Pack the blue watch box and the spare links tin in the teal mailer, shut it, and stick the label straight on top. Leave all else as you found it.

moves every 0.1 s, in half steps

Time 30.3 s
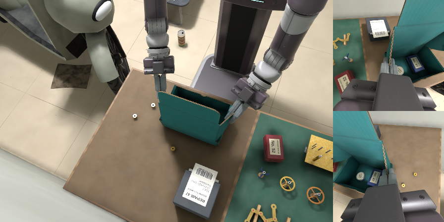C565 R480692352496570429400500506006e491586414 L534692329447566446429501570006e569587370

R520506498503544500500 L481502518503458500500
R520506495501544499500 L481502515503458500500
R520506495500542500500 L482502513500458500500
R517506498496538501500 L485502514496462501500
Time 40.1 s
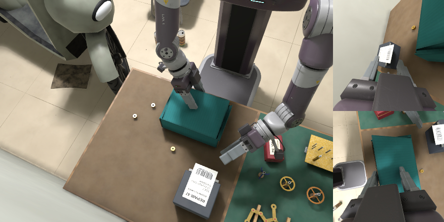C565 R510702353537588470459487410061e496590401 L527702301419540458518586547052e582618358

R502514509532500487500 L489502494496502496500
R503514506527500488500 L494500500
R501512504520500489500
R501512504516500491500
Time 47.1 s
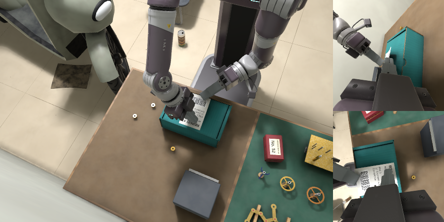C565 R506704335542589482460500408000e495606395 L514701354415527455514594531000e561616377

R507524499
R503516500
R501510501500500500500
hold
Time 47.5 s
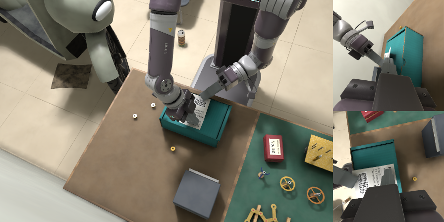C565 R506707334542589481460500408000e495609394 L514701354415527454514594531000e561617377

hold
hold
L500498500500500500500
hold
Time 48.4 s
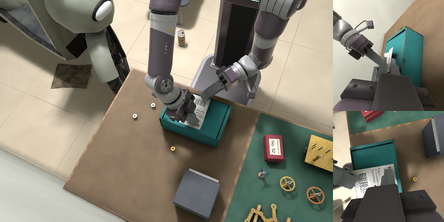C565 R506707334542589481460500408000e495609394 L514701354415527454514594531012e561618377

hold
hold
hold
L501498501
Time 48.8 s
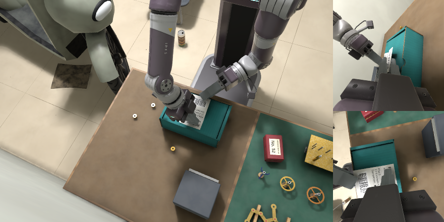C565 R506707334542589481460500408000e495609394 L514701354415527454514594531012e561618377

L503498503
L505496506
R501508501 L512492513
R503502503 L523488516
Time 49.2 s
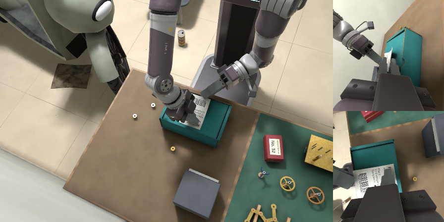C565 R506707334542589481460500408000e495609394 L516700356415527454514594531012e562617377

R504492507 L535486517
R508486517 L549482512501502499500
R514484533 L565476497
R520492542 L574472483506500497538
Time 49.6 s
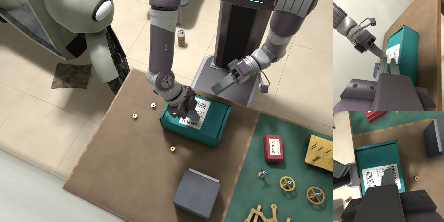C565 R508705338542589481460500409000e496604395 L526697357416529455515594532012e571613374

R517506536 L576466473516500494500
R509516524 L575460469523500490500
R502514511 L571458470526500490500
R500508506 L560462474523500490500
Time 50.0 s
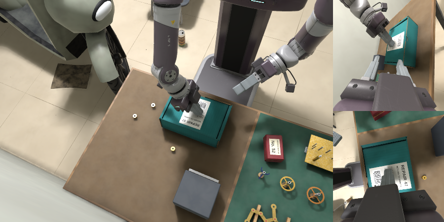C565 R510707343542589481460500408000e497602396 L543689351418540460520587546050e591597371

L542474483514502492500
R500502506 L522486491507502496500
R501492507 L507494496504500499500
R505486517
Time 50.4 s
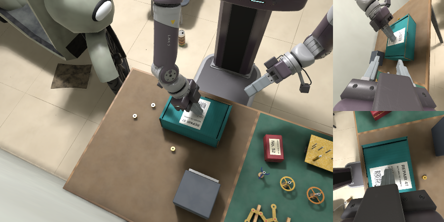C565 R510707344542589482460500408000e497601396 L549685349419546464524582552050e597590373

R512484530
R517494542
R515506537 L500498503
R510516526
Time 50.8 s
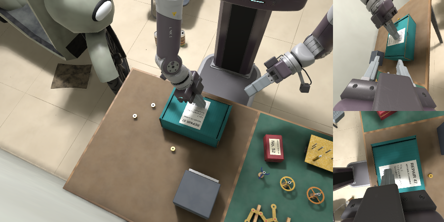C565 R513706351542589481460500408000e498597398 L549685349419546464523582552050e597590373

R504516510
R501510504
R500504503
R498494504
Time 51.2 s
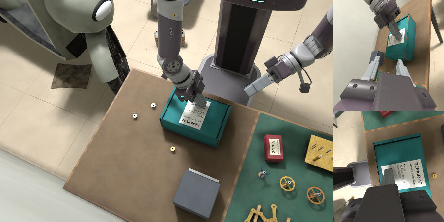C565 R514707352542589481460500408000e498597397 L549685349419546464523582552050e597590373

R494472505
R481450506500500500540
R460442515500500500540
R438442524500500500540
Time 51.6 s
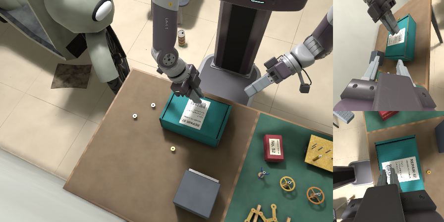C565 R509699353542589481460500408028e496590401 L549685349419546464523582552050e597590373

R427444527500500500522
R428448525
R443458520
R461472514
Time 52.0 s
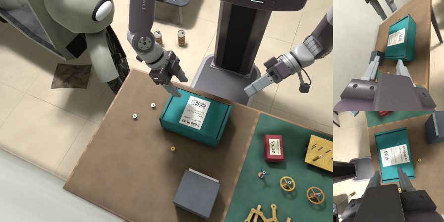C565 R495688359542589481460499409050e488583409 L549685349419546464524582552050e597590373

R483486508
R497496503
hold
hold
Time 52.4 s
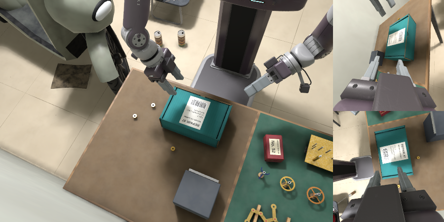C565 R492686359542589481460500408050e487582410 L549685349419546464524582552050e597590373

hold
hold
hold
hold
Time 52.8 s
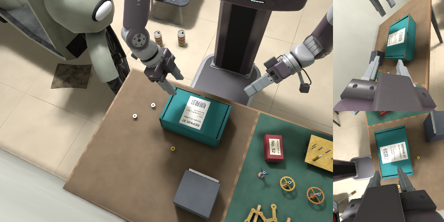C565 R492686359542589481460500408050e487582410 L549685349419546464524582552050e597590373

hold
hold
hold
hold
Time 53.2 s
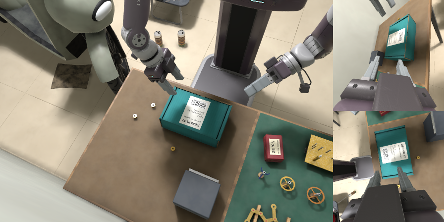C565 R492686359542589481460500408050e487582410 L549685349419546464524582552050e597590373

done
